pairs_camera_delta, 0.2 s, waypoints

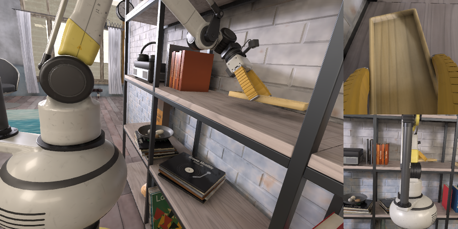R 301 -53 571, 40 86 -31, -71 8 -70, 96. Camera 572, 10 -96 -28

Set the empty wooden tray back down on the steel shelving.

position x=+28 y=+21 z=-9 rotation rx=+1.5 ry=+3.5 rz=-0.8 grip=-10
